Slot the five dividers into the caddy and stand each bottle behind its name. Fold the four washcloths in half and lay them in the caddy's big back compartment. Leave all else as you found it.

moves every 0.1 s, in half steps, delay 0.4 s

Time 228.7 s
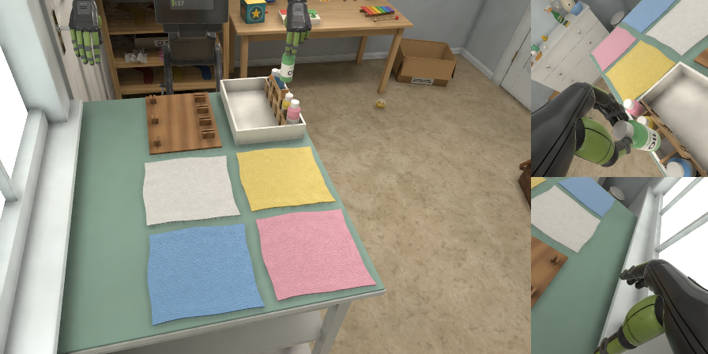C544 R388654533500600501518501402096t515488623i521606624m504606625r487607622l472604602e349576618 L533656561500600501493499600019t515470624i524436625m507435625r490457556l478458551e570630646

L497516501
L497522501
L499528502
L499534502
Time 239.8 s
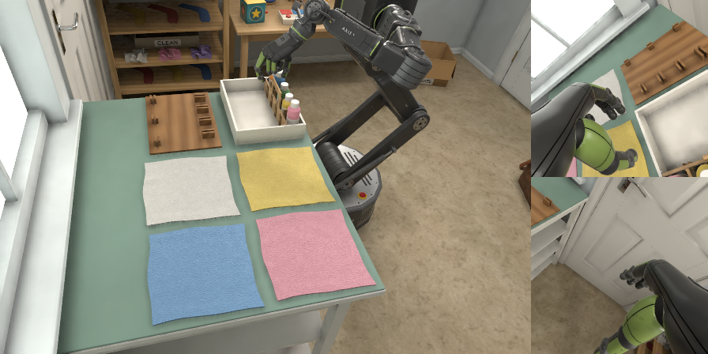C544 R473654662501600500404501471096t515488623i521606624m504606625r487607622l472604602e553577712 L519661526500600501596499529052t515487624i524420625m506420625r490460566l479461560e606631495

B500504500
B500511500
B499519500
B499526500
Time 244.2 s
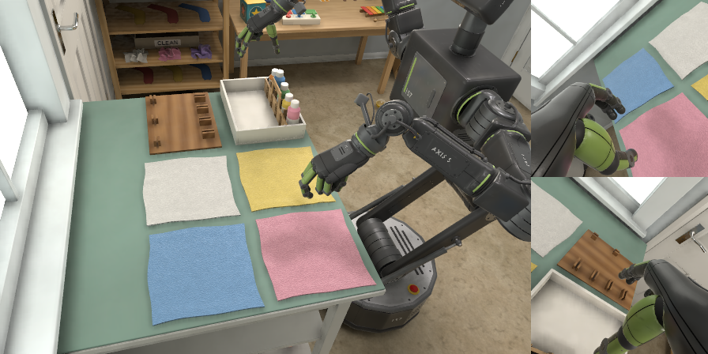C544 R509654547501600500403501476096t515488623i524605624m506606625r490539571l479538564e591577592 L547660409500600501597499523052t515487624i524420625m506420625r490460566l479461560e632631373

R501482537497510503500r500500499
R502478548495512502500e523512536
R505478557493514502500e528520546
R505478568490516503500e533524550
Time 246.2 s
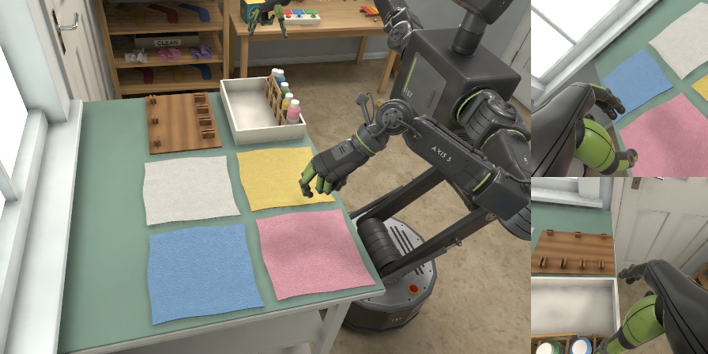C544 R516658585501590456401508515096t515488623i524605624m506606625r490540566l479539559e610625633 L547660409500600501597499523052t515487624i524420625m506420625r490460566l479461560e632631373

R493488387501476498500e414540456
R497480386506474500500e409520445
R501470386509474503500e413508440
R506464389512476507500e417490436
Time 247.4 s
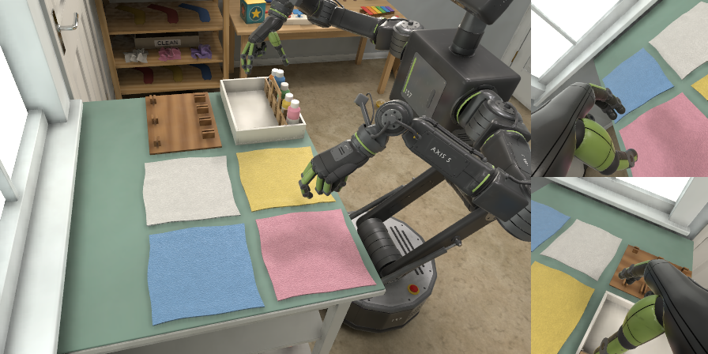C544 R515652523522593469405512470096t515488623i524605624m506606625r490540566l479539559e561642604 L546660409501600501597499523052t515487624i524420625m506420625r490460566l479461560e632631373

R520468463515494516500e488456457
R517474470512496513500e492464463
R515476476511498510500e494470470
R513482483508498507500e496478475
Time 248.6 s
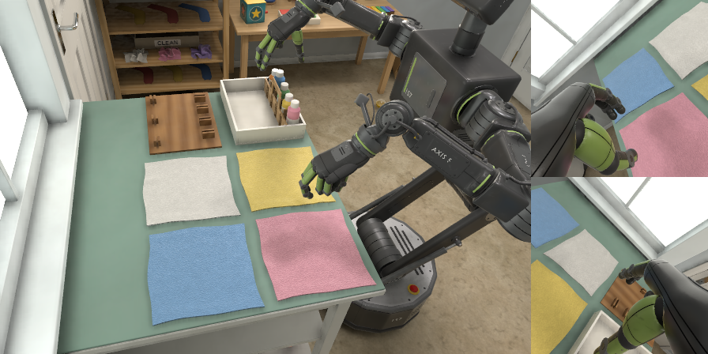C544 R523636501500600500408500460096t515488623i524605624m506606625r490540566l479539559e551620580 L546660409500600501597499523052t515487624i524420625m506420625r490460566l479461560e632631373

R503496503
R504496506
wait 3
R502506501t500501500i500497501m500499500 L500502506
R502518501t500507502i500494502m500496501r500500499l500501500 L499510515500502500500
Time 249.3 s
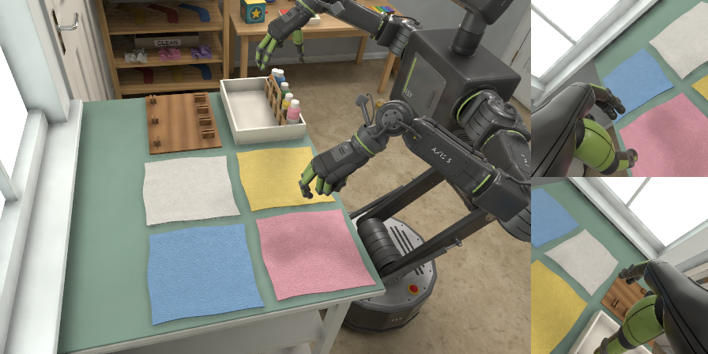C544 R524636501500600500408500460096t515488623i524605624m506606625r490540566l479539559e552620581 L546660408500600501597499523052t515487624i524420625m506420625r490460566l479461560e632631373

R503536503t500504501i500495501m500495500r499500500 L497522526500504500500
R502552505t500508501i500495500r499500500 L495534537500504500500
R505568504m500497499r500500501 L492542544500504500500
R505576504t500505500i500497500m500496500 L493548549500504500500i500501500
R505578504t500504500i500495500m500495500r501500500 L492550550499506502500
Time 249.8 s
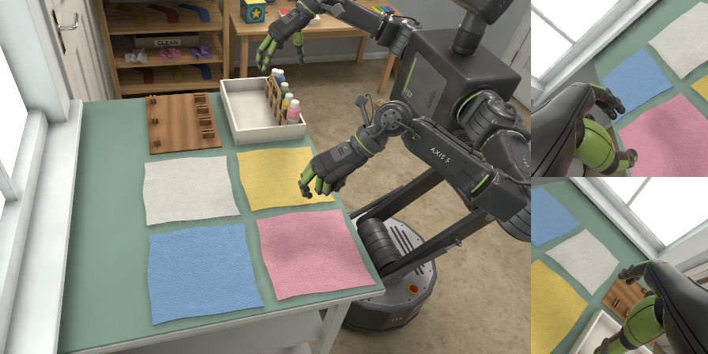C544 R524638501500600500408500460096t515491624i524602626m506604626r490540566l478539559e551622582 L546662410500600501597499522052t515487624i524420625m506420625r490460566l479461560e631631373

R506578502t500504500m500495500 L491550552499506502500
R506578502t500504500i500496500m500495500 L492550550500506500500
R506578502t500504500i500496500m501490500e503536514 L492550550500506500500t500498500e462510516
R506578502t500504500i500496500m501495500 L492550550499506502500t500499500
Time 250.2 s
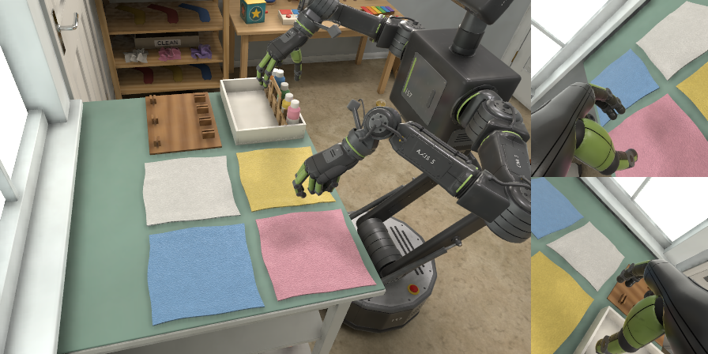C544 R524652501500600500408500460086t515497625i524597625m506600625r490540567l478539559e551629584 L545671418501600501598499520052t515487624i524420625m506420625r490460566l479461560e627633374

R506578502t500504500i500491500m500495500 L492548550499506502500
R506578502t500504500i500496500m500495500 L492550550500506500500
R504578501t500510500i500496500 L490550550t500499500
R506578502t500504500i500496500m500495500 L490550550500504500500t500500501m500501500
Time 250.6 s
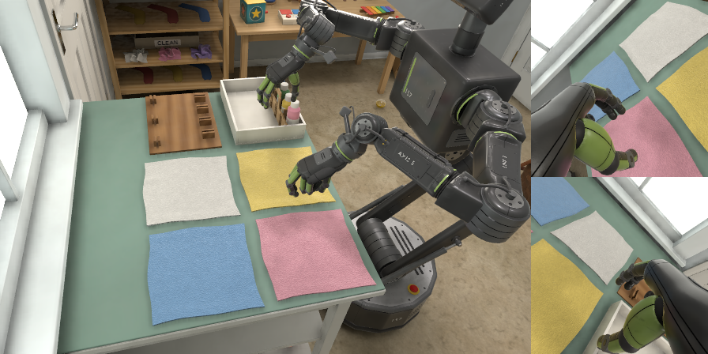C544 R525669502500600500408500460075t515502625i524592626m506592625r491540566l478540559e551637587 L543682429501600501599499515052t515487624i524420625m506420625r490460566l479461560e620637377

R506578502t500504500m500495500e507534505 L493550549499506502500
R506570502t500503500i500496500m500495500 L494546545499506502500
R504560501t500507500r500500499 L494538538500506500500
R504542501t500503500i500498500r499500500 L497524526t500500499
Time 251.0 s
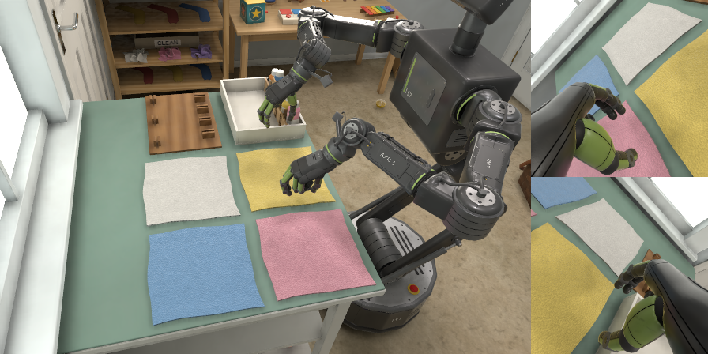C544 R526689502501600500408500460060t515510625i524585626m506585625r491540566l478540559e553649589 L540695441500600500599500511051t515486624i524420625m506420625r490460566l479461560e609643382

R504524501t500507499i500495499m500496499r500500499 L498514516
R502508501t500499500i500499500m499500500r499500500 L500506506499500502500
R502500501t500498500m500501500
L502498501
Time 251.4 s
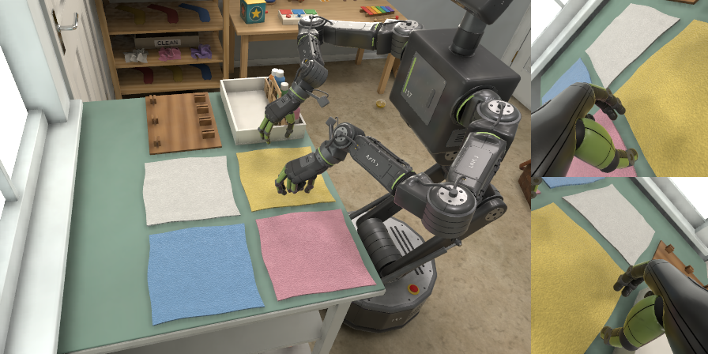C544 R526702502500600500408500460051t515514625i524580626m506580625r491540566l478540559e554654589 L539703449500600500600500507050t515486625i524420625m506421625r490460566l479461560e604647386

Ri500501500
Rr501500500
hold
R500498500
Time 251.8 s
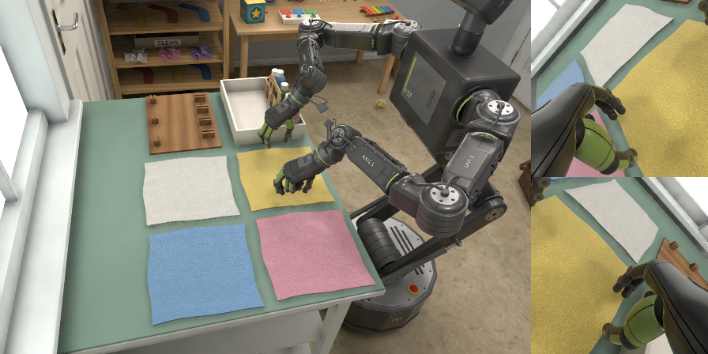C544 R527706502500600500408500460048t515516624i524578626m506579625r490540566l478540559e554656590 L538706451500600500600500507050t515486624i524420625m506421625r490460566l479461560e603649387

hold
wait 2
R501502498 L502502501
R501508498 L502508501
R500514500 L500514500
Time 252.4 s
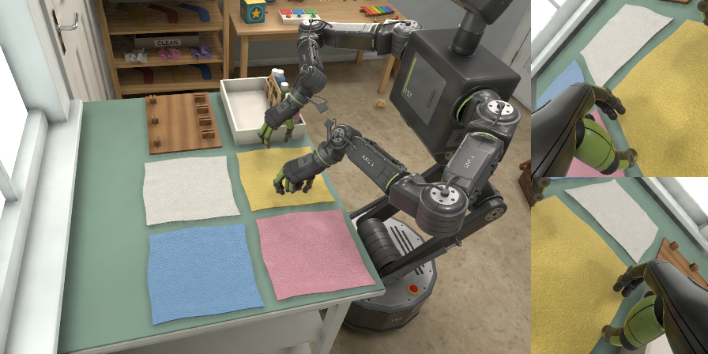C544 R527706502500600500408500460050t515515624i524579625m506579625r490540566l478540559e554656590 L538706451500600500600500507050t515486624i524420625m506421625r490460566l479461560e603649387

R500516500 L501518498
R500518500 L501520498e499506502
R500518500 L499518497e497500503
R501518498 L498514499e497502503
R503514499 L500512500e499510504
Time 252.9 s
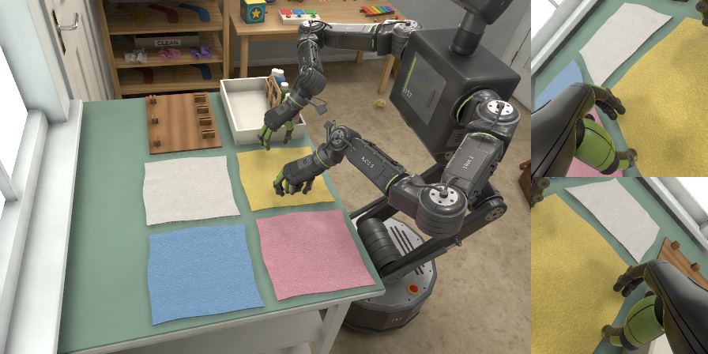C544 R526708502500600500408500460050t515515624i524579625m506580625r490540566l478540559e554657589 L538708451500600500600500507050t515486624i524420625m506421625r490460566l479461560e603650387

R502510501 L502510501
R500506500 L502508501
R502506501 L502506501
R502506501 L502506501
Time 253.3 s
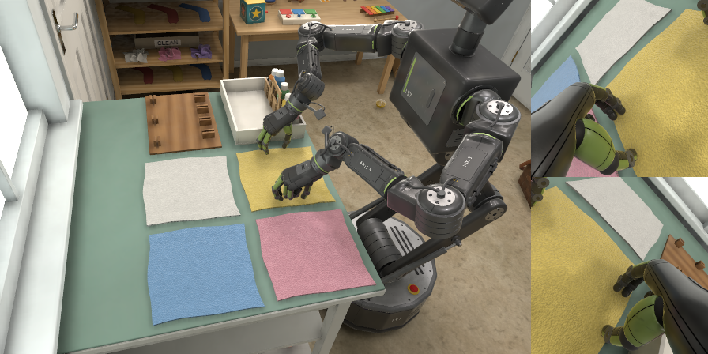C544 R526712502501600500408500460050t515515624i524579625m506580625r490540566l478540559e555659589 L537712451500600500600500507050t515486624i524420625m506421625r490460566l479461560e602651388

R502504501 L502504501
R502504501 L502504501
hold
Lt501499501i500500501m500500501
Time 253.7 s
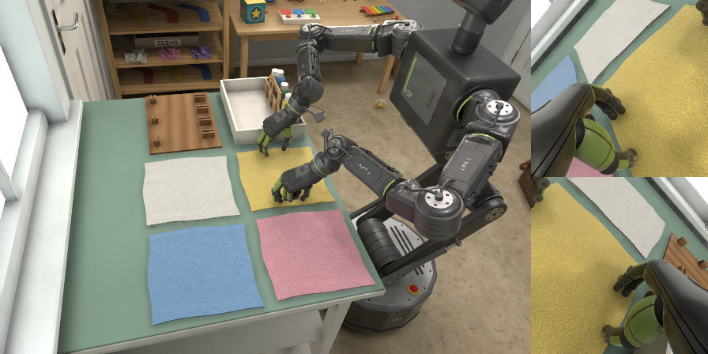C544 R526714502500600500408500460050t515515624i524579625m506580625r490540566l478540559e555660589 L537714451500600500600500507050t515486624i524420625m506421625r490460566l479461560e603652388

hold
hold
R502502501499500502500m500499500 Lt501498500i500501500m500501500
R502502501501500504500m500500501 L503504499499500502500t501499500
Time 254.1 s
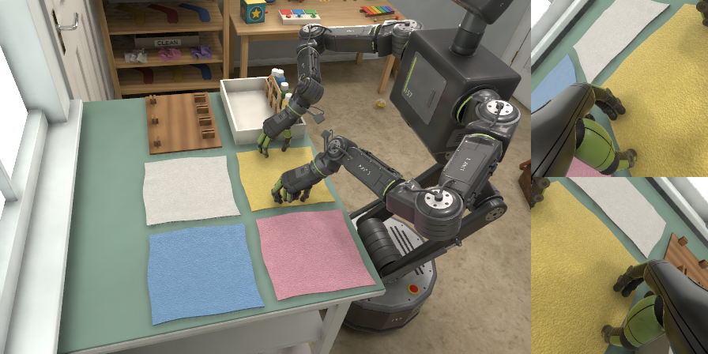C544 R526715502500600500408500460050t515515624i524579625m506580625r490540566l478540559e555660589 L537715451499600500600501507050t514486625i524421626m506421625r490460566l479461560e602653388

Rt500507500i500497500m500497500 Lt501493499i500504499m500503499r500500499l500500499
Rt500514498i499494499m500494499r500500497l501500498 L503504499499500502500t501487498i500506499m500506499r500500497l500500497
Rt501518497i499491499m500492498 L502504501t501484498i499507499m500507499l501500497
Rt501516497l501500497 Lm500506499r500500497
Rt501508499i500496500r500500497 Lt501491499i500504500r500500497l501499497
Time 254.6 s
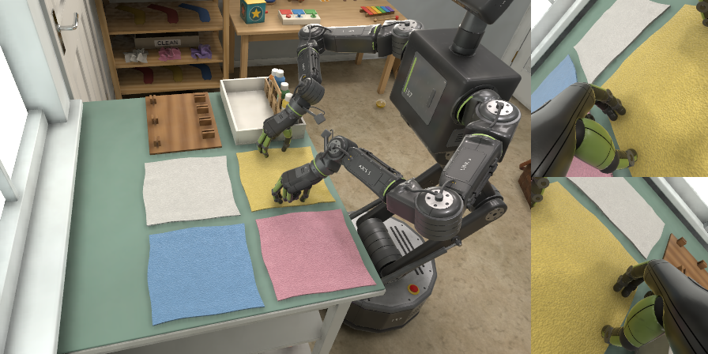C544 R526715502499600500408499460049t515515624i524579625m506579626r490540566l478540559e555660589 L537715451499600500600501507049t515486625i524422626m506422625r490460566l479461559e603653388

Rt500501500m500498500l500500498 Lt501496500m500502500r500500497
Rt500499501m500499501l500500498 Lt501497500l500500498
Rt500497501i501500500m500500501r499500500l501500500 Lt501499500i500501500m500500501r499500500l501500501
Rt499494501i501502500m500502501r500500502l500500502 Lt500502500i500498500m500497501r500500503l500501503
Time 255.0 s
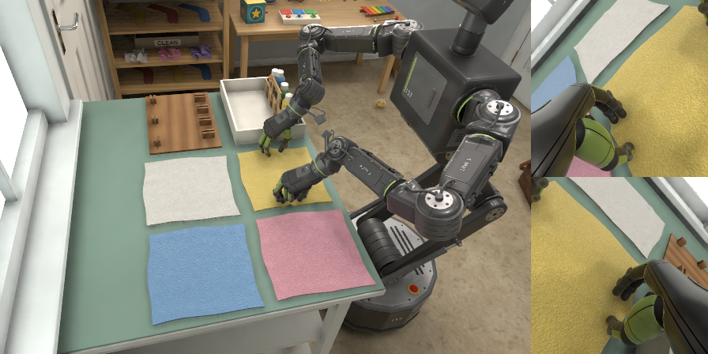C544 R526715502499600500408499460028t516528622i523571625m506572624r491540562l479540556e555661588 L537715451498600500600502507034t515477624i523427625m506429624r490460562l479461556e603653388

Rt499491502i500504501m500504501r500500504 Lt500504500i500497500m500496500r500500504l500500504
Rt499490502r500501503 Lm500496500r500499503l500501503
Rt500491501i500504500m500504500r500500502l500500502 Lt500505501i500497501m500496501r500500502
Rt500491501i500503500m500503501r500500502 Lr500500502l500500502
Rt500491501m500503501l500500502 Lt500505501i500498501
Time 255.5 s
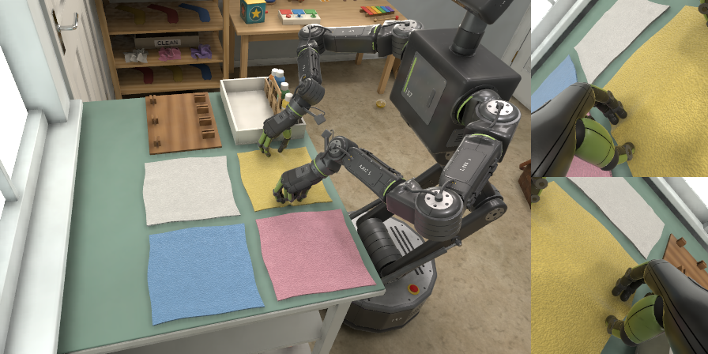C544 R526715501498600500408499460029t516527623i524571625m506571625r490540562l479540556e555661588 L537715451498600500600502507034t515477624i523428625m506429625r490460562l479461556e603653388

Rt500498500i500501500m500501500 Lt500502501i501500500m500499500
Rt500497500i500498500m500499500 Li500501500m500501500
Rt499500500i500496500m500496500
Rt500507499m500496499r500500499 Lt501494499i500505499m500504499r500500499l500500499
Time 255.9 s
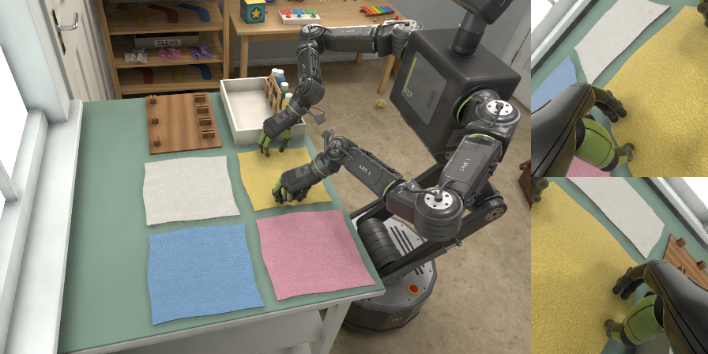C544 R526715501498600500408498460039t515522624i523575625m506575625r490540565l479540558e555661588 L537715451498600500600502507038t515479624i523426626m506425625r490460566l479461559e603653388

Rt501517497i499493499m500492498r500500497l500500498 Lt501487497i499508498m500507498r500500497l500500497
Rt502523494i499490498m499490497l501500497 Lt501484496i499509498m500508498l501500497
Rt502518495r500500497 Lt501487497m500505499r500500497
Rt501509498i500493499m500494499r500500497l501501498 L501502498t501489497i500506499m500504499r500500497l501499497
Rt499499502i500498500m500498501l500500498 Lt500495500m500503500
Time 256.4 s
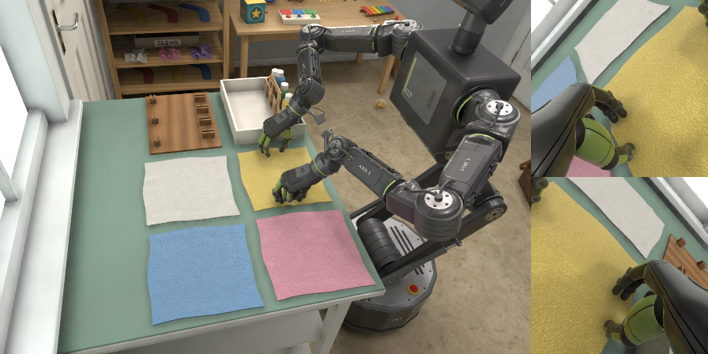C544 R526715501498600500408499460032t515525624i523572625m506571624r490540565l478540559e555661589 L537715451498600500600502507033t515477624i524429625m506429624r490460565l479461559e603653388

Rt499497502r500500497l500500498 Lt500496500i500505500m500503500r500500497
Rt499496502r500500497l500500498 Lr500500497l500500498
Rl500501498 Lt500497500i499506500m500503500l500500498
Rt499496501r499501498l500501498 Lt500498500r500499497l500500498
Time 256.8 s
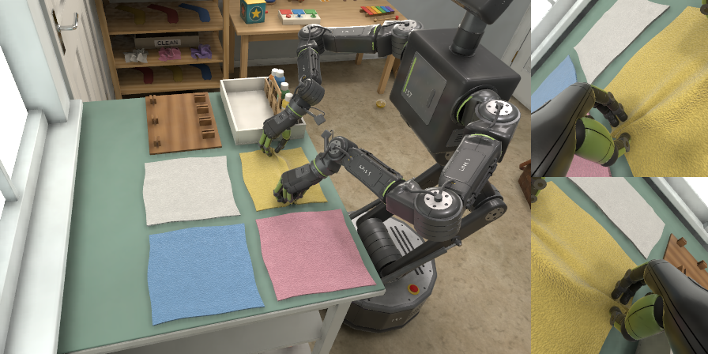C544 R526715501498600500408498460010t517540621i523565624m506565623r491540561l479540556e555661589 L537715451498600500600502507013t516463621i523434624m506435623r491460561l479460555e603653388

Rt500499500i500498500m500498500r499502500 Lt500497500i499506499m500503500l500499498
Rt500504499i500496499m500496499r499502500 Li499507498
Rt501510497i500493499m500494498r500502499 Lt500495498i499507498m500503499r499499499
Rt502518493i499489497m500490496 Lt500493498i499508498m500504499l500499499
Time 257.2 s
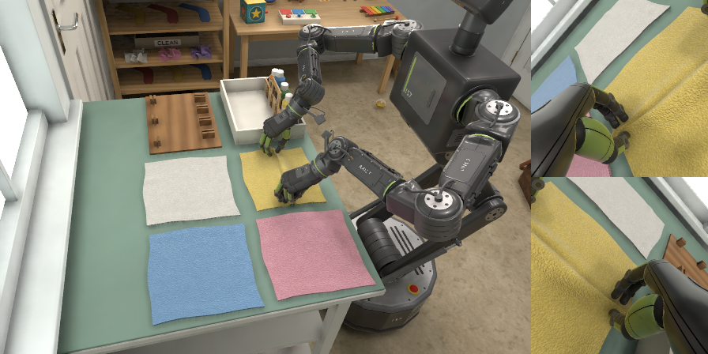C544 R526715501498600500408498460013t516537622i523566624m506565624r491540559l479541553e555661589 L537715451498600500600502507011t516462622i523435625m506437623r491460559l479460553e603653388

Rt502518492i499490497m500489496r500501498l500501499 Lt501491497i499508498m500505499r499498499
Rt501517493i499491497m499489496 Lt501485495i499511497m500507498
Ri499492497 Lt502483493i499512496m500508497
Rt501517492i499491497m499489496l500500499 Lt502481492i498513496m499509496
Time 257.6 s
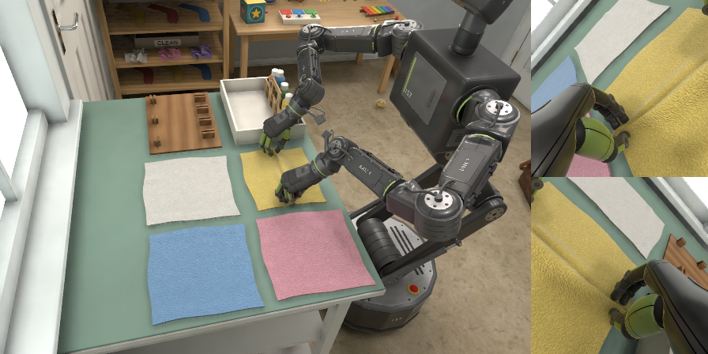C544 R526715501498600500408498460006t517541621i523561624m506563624r490542558l479541552e555661589 L537715451498600500600502507007t516461622i523438625m506439623r490459557l479459551e603653388

R501500503500500500500t501517492 Lm499510496
Lt502481491
Ri498490497 Lt502480491i498513496m500510496
Rt501518492m499488495 Lm500511496
hold
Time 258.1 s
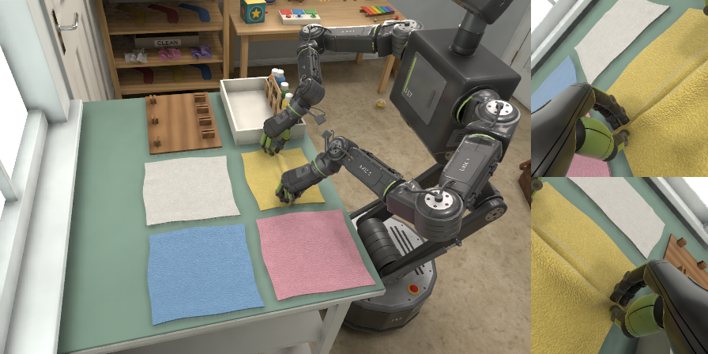C544 R526715501498600500408498460003t517542621i523560624m506561624r490543557l478542551e555661589 L537715451498600500600502507004t516459622i524441624m506440624r490457556l478458551e603653388

Lt502479490i498514495m499511495
Ri499490497 Lt502478490m499511495
Rm500488495
Ri499489496
Rt502519491 Lm499512495
Rm499488495
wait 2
R501500503 L503502497
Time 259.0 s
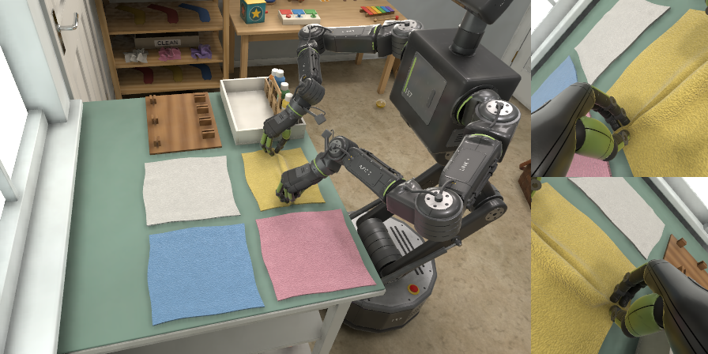C544 R526715501498600500409498459003t517542622i523559624m506560624r490543556l478542551e555661589 L537715451498600500600502507003t516460622i523442625m506442624r490457556l478458551e603653388

hold
R501498503 L503500497t502477490
R501496503t501520491 L503498497
R501494503
R501494503m500488495 L503496499i498514494
R501492503i499489496 L503492499m500512494
R499488502 L503488499
R500484500m499487494 L503484499i497514495
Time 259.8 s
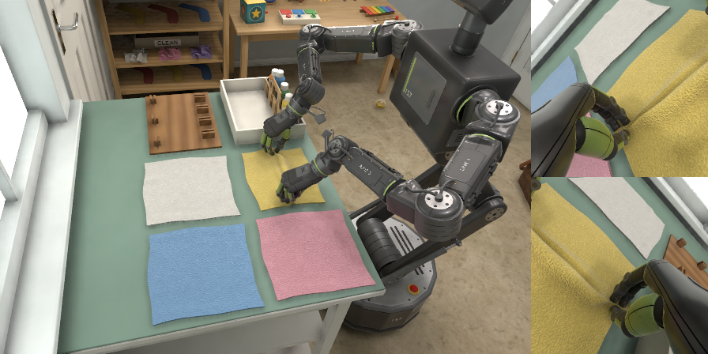C544 R526714501498600500409498459003t517542622i523559624m506560624r490543556l478542551e555660589 L537714451498600500600502507003t516459623i523442625m505442625r490457556l478458551e603653388

R502482501t501520491 L503482499
R502480501 L503482499
R501480503i498488496e496482501 L500482500t502477489m500512494
R502482501e496484501 L500482500
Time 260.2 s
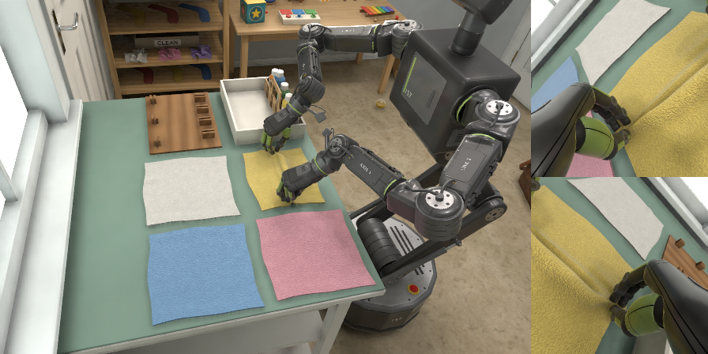C544 R526712502499600500408499460002t517542622i523559624m507559625r490543556l478542551e555660589 L537712451498600500600502507002t517459623i525442625m505442625r490457556l478458551e603652388

R502482501t501521490 L502482501
R500482500 L503482499
R501482503 L503482499
R501486503 L502484501
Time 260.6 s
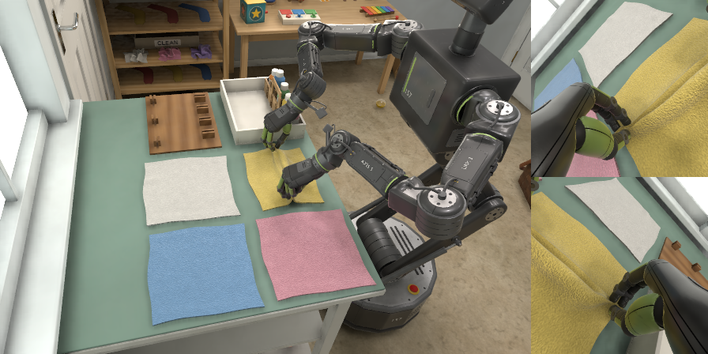C544 R526709502498600500409498460002t517542622i523559625m507559625r490543556l478542551e555658589 L537709451498600500600502507002t517459623i525443625m505442625r490457556l478458551e603651387

R502488501 L502488501
Lt501476489
hold
hold
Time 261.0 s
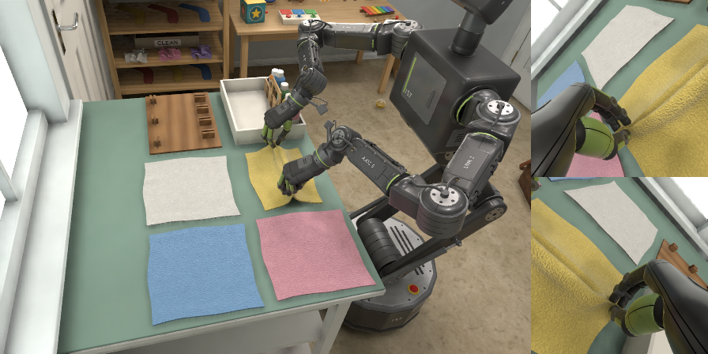C544 R526706502499600500409499460002t517542622i523559625m507559625r490543556l478542551e554656589 L537706451498600500600502507002t517459623i525443625m506442625r490457556l478458551e603649387

R500494500 L503494499i496514494m500513494
R500490500 L502490501
R501480503 L500480500i497515494
R501474503 L500474500
R499468502 L500466500e499476497
